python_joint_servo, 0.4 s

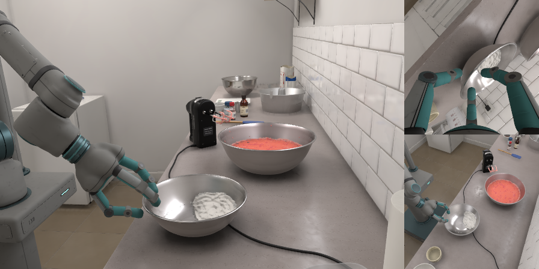R joints 28 -8 20 110 54 39 -87, 540 -157 85, 65 24 -72, 67 27 69, 50, tips 0 -35 179, 30 17 179, -30 17 179. Camera 787 -850 451, -15 95 -28, 99 14 -5
arm.servo_j([0.490, -0.140, 0.346, 1.914, 0.949, 0.688, -1.525])
arm.gripper.move(0.050)
arm.move_thumb(0.000, -0.035, 0.179)
arm.move_index(0.030, 0.017, 0.179)
arm.move_middle(-0.030, 0.017, 0.179)

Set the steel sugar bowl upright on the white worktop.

arm.servo_j([0.530, -0.234, 0.270, 1.931, 0.824, 0.815, -1.382])
arm.gripper.move(0.076)
arm.move_thumb(0.000, -0.048, 0.179)
arm.move_index(0.042, 0.024, 0.179)
arm.move_middle(-0.042, 0.024, 0.179)
